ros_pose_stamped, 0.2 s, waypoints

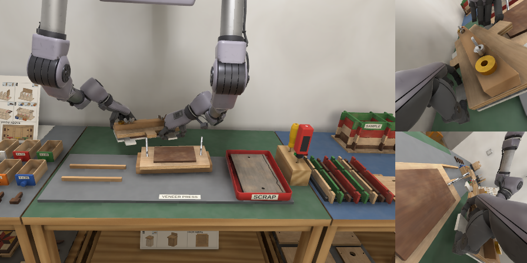R 205 -53 927, 36 16 -92, -22 97 8, 20, tips 15 23 109, 23 71 110, 5 45 63, -12 42 56, -28 40 51. L 293 164 923, 5 2 -100, -49 87 -1, 20, tips 15 -23 109, 23 -71 109, 5 -45 63, -12 -43 56, -28 -39 51. Base. Camera -837 -88 1467, 90 -6 -44, -5 -100 5
right_pose: {position: {x: 0.2049, y: -0.0535, z: 0.9274}, orientation: {x: -0.101, y: 0.974, z: 0.063, w: 0.193}}
right_gripper: {position: 0.0201}
right_thumb: {thumb_x: 0.0151, thumb_y: 0.0229, thumb_z: 0.1088}
right_index: {index_x: 0.0231, index_y: 0.0712, index_z: 0.1099}
right_middle: {middle_x: 0.0050, middle_y: 0.0447, middle_z: 0.0629}
right_ring: {ring_x: -0.0117, ring_y: 0.0421, ring_z: 0.0562}
right_little: {little_x: -0.0276, little_y: 0.0397, little_z: 0.0514}
left_pose: {position: {x: 0.2928, y: 0.1635, z: 0.9233}, orientation: {x: -0.254, y: 0.967, z: 0.004, w: 0.029}}
left_gripper: {position: 0.0201}
left_thumb: {thumb_x: 0.0147, thumb_y: -0.0227, thumb_z: 0.1085}
left_index: {index_x: 0.0231, index_y: -0.0706, index_z: 0.1094}
left_middle: {middle_x: 0.0050, middle_y: -0.0448, middle_z: 0.0628}
left_ring: {ring_x: -0.0118, ring_y: -0.0430, ring_z: 0.0556}
left_little: {little_x: -0.0276, little_y: -0.0395, little_z: 0.0510}
base: {forward: 0.0000, left: 0.0000, turn_left: 0.000}

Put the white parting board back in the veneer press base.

right_pose: {position: {x: 0.1670, y: -0.0685, z: 0.9564}, orientation: {x: -0.097, y: 0.974, z: 0.063, w: 0.196}}
right_gripper: {position: 0.0054}
right_thumb: {thumb_x: 0.0172, thumb_y: 0.0394, thumb_z: 0.1030}
right_index: {index_x: 0.0221, index_y: 0.0542, index_z: 0.1023}
right_middle: {middle_x: 0.0050, middle_y: 0.0447, middle_z: 0.0628}
right_ring: {ring_x: -0.0116, ring_y: 0.0422, ring_z: 0.0562}
right_little: {little_x: -0.0272, little_y: 0.0389, little_z: 0.0520}
left_pose: {position: {x: 0.2689, y: 0.1413, z: 0.9533}, orientation: {x: -0.248, y: 0.968, z: 0.001, w: 0.029}}
left_gripper: {position: 0.0050}
left_thumb: {thumb_x: 0.0173, thumb_y: -0.0384, thumb_z: 0.1030}
left_index: {index_x: 0.0214, index_y: -0.0547, index_z: 0.1015}
left_middle: {middle_x: 0.0050, middle_y: -0.0449, middle_z: 0.0627}
left_ring: {ring_x: -0.0116, ring_y: -0.0431, ring_z: 0.0556}
left_little: {little_x: -0.0274, little_y: -0.0396, little_z: 0.0509}
base: {forward: 0.0000, left: 0.0006, turn_left: 0.000}
